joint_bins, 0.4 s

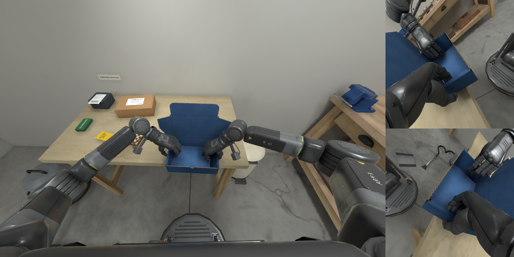R joints 61 42 -84 101 -100 57 148, 396 -115 885, -1 -18 -98, 7 98 -18, 29, tips 15 25 124, 21 68 125, 4 71 125, -12 69 122, -28 71 109. L joints 40 35 -48 95 80 -76 -54, 410 105 906, 0 0 -100, 7 100 0, 34, tips 15 -22 124, 21 -71 126, 4 -71 125, -12 -72 121, -27 -74 109. Torso joints 390. Base. Head -1 48. Camera 71 -2 1480, 67 -1 -74, -2 -100 0

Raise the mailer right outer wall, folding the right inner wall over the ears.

124 134 132 128 136 122 118 27 128 134 126 128 123 127 128 125 128 128 125 128 128 126 128 128 128 128 128 128 128 128 90 128 128 128 128 128 128 128 128 128 128 128 128 128 128 128 128 128 128 128 128 128
